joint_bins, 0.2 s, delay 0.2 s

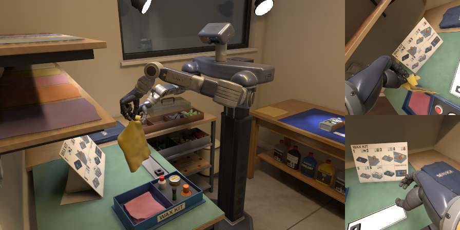R joints 103 68 -99 134 39 -55 90, 420 -274 1030, 40 48 -79, 78 -63 2, 36, tips 15 21 124, 23 72 125, 6 72 125, -10 40 66, -21 39 60. L joints 27 109 -79 72 98 -69 12, 589 48 1197, 0 0 -100, -80 60 0, 0, tips 14 -40 125, 27 -48 125, 6 -52 126, -10 -43 56, -22 -42 51. Torso joints 617. Base. Camera 955 988 1576, -49 -80 -35, -85 53 -3

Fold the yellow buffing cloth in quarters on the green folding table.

128 122 126 130 123 127 134 96 128 128 128 128 128 128 128 128 128 128 128 128 128 128 128 118 132 124 131 125 129 142 0 128 128 128 128 128 128 128 128 128 128 128 128 128 128 128 128 128 128 128
